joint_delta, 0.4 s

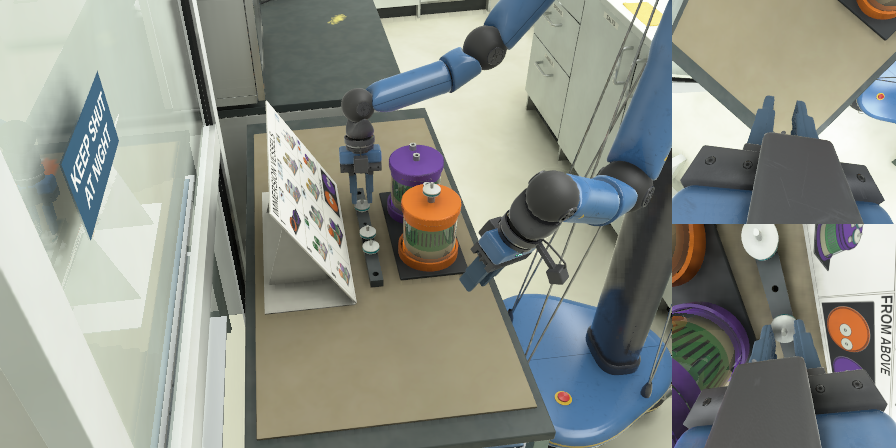R joints -15 38 46 13 -80 -73, 629 -19 65, 2 24 -97, 100 -7 0, 25. L joints 39 16 108 25 -111 -90, 488 436 219, 38 -20 -90, -84 -48 -24, 25. Torso joints 832. Base. Camera 765 1216 1026, -4 -77 -64, -99 10 -5

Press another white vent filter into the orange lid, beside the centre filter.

R500503491500506499475 B500500500
